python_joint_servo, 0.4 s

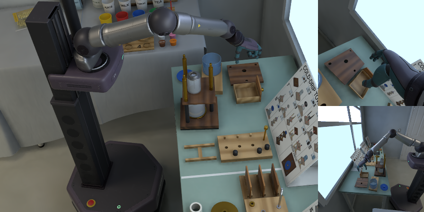R joints 5 68 44 73 -71 24 33, 679 259 178, -1 0 -100, 86 52 -1, 77, tips 15 1 124, 23 93 126, 6 93 126, -10 40 66, -22 40 60. Torso joints 784. Base. Camera 726 -1293 1490, -21 66 -72, 97 20 -10
arm.servo_j([0.086, 1.183, 0.769, 1.270, -1.241, 0.427, 0.570])
arm.gripper.move(0.077)
arm.move_thumb(0.015, 0.001, 0.124)
arm.move_index(0.023, 0.093, 0.126)
arm.move_middle(0.006, 0.093, 0.126)
arm.move_ring(-0.010, 0.040, 0.066)
arm.move_little(-0.022, 0.040, 0.060)
torso.move(0.784)
base.move(0.000, 0.000, 0.000)

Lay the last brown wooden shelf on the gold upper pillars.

arm.servo_j([-0.245, 1.393, 0.551, 0.927, -1.318, 0.467, 0.975])
arm.gripper.move(0.078)
arm.move_thumb(0.015, 0.000, 0.125)
arm.move_index(0.023, 0.094, 0.126)
arm.move_little(-0.022, 0.040, 0.059)
